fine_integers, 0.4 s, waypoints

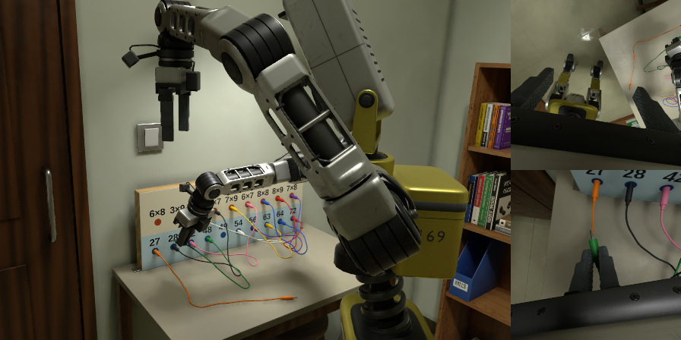R 474 -374 140, 41 -22 -88, -48 -88 -1, 10. L 401 -42 523, 0 0 -100, 0 -100 0, 110. Base. Camera 176 805 668, 8 -97 -25, -100 -9 3
47436,-37355,14045,28518,-7375,7078,1017,40116,-4249,52294,-31414,-15,-18,11000,0,0,0

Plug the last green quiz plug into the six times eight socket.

53123,-41389,16544,26084,-11940,6543,37,40113,-4232,52303,-31415,-16,-3,11000,-3,7,-3
